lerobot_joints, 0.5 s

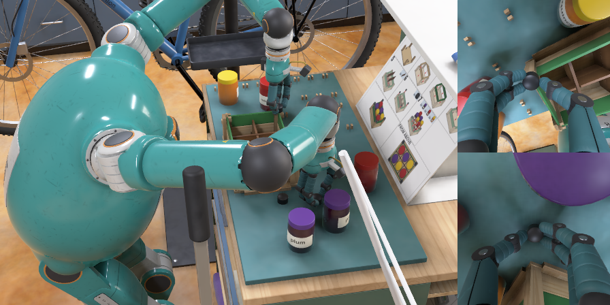R joints 125 68 -99 107 -74 75 30, 489 -176 917, 0 0 -100, -86 -51 0, 16, tips 0 -17 145, 12 16 146, -12 15 146. L joints 130 60 -88 110 -69 84 -45, 446 97 991, 1 1 -100, -50 -87 -1, 18, tips 0 16 146, 12 -19 146, -12 -19 147. Torso joints 411. Base. Camera 177 -1278 1935, 8 78 -62, 99 -13 -4
{"right_j1.pos": 125.1, "right_j2.pos": 67.7, "right_j3.pos": -99.0, "right_j4.pos": 107.0, "right_j5.pos": -74.1, "right_j6.pos": 74.7, "right_j7.pos": 30.3, "right_grip.pos": 12, "right_thumb_x.pos": 0.0, "right_thumb_y.pos": -16.9, "right_thumb_z.pos": 144.6, "right_index_x.pos": 11.5, "right_index_y.pos": 15.9, "right_index_z.pos": 146.1, "right_middle_x.pos": -11.5, "right_middle_y.pos": 15.5, "right_middle_z.pos": 146.2, "left_j1.pos": 130.3, "left_j2.pos": 60.5, "left_j3.pos": -87.9, "left_j4.pos": 109.7, "left_j5.pos": -68.7, "left_j6.pos": 84.0, "left_j7.pos": -45.1, "left_grip.pos": 14, "left_thumb_x.pos": 0.0, "left_thumb_y.pos": 16.2, "left_thumb_z.pos": 145.7, "left_index_x.pos": 11.5, "left_index_y.pos": -19.0, "left_index_z.pos": 146.2, "left_middle_x.pos": -11.5, "left_middle_y.pos": -19.1, "left_middle_z.pos": 146.9, "t1.pos": 411.0, "forward.pos": 0.0, "left.pos": 0.0, "turn_left.pos": 0.0}

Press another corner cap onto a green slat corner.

{"right_j1.pos": 132.1, "right_j2.pos": 66.6, "right_j3.pos": -92.2, "right_j4.pos": 105.1, "right_j5.pos": -66.7, "right_j6.pos": 84.9, "right_j7.pos": 1.3, "right_grip.pos": 0, "right_thumb_x.pos": 0.0, "right_thumb_y.pos": 10.5, "right_thumb_z.pos": 130.4, "right_index_x.pos": 11.5, "right_index_y.pos": -5.3, "right_index_z.pos": 136.7, "right_middle_x.pos": -11.5, "right_middle_y.pos": -5.8, "right_middle_z.pos": 136.7, "left_j1.pos": 132.7, "left_j2.pos": 63.2, "left_j3.pos": -85.6, "left_j4.pos": 105.7, "left_j5.pos": -65.2, "left_j6.pos": 89.6, "left_j7.pos": -50.0, "left_grip.pos": 52, "left_thumb_x.pos": 0.0, "left_thumb_y.pos": 44.2, "left_thumb_z.pos": 144.7, "left_index_x.pos": 11.5, "left_index_y.pos": -45.5, "left_index_z.pos": 146.3, "left_middle_x.pos": -11.5, "left_middle_y.pos": -44.5, "left_middle_z.pos": 145.9, "t1.pos": 411.5, "forward.pos": -0.1, "left.pos": 0.1, "turn_left.pos": 0.0}
